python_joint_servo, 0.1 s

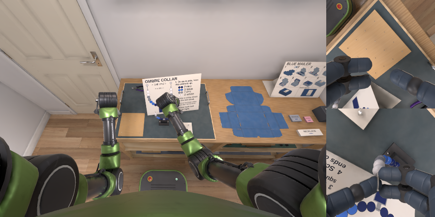R joints -28 11 88 -38 -86 -109, 534 -54 957, 0 0 -100, -71 70 0, 0, tips 0 -7 129, 12 6 131, -12 5 130. L joints 5 -2 120 -23 -84 -148, 479 299 1049, 0 0 -100, 75 66 0, 20, tips 0 19 130, 12 -18 130, -12 -18 131. Torso joints 780. Base. Camera 100 2 1769, 50 0 -87, 1 -100 0
right.servo_j([-0.492, 0.200, 1.535, -0.662, -1.506, -1.903])
right.gripper.move(0.000)
right.move_thumb(0.000, -0.007, 0.129)
right.move_index(0.012, 0.006, 0.131)
right.move_middle(-0.012, 0.005, 0.130)
left.servo_j([0.088, -0.032, 2.092, -0.396, -1.475, -2.586])
left.gripper.move(0.020)
left.move_thumb(0.000, 0.019, 0.130)
left.move_index(0.012, -0.018, 0.130)
left.move_middle(-0.012, -0.018, 0.131)
torso.move(0.780)
base.move(0.000, 0.000, 0.000)

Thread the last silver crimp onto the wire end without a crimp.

right.move_thumb(0.000, -0.006, 0.129)
right.move_index(0.012, 0.005, 0.131)
right.move_middle(-0.012, 0.004, 0.130)
left.move_index(0.012, -0.017, 0.130)
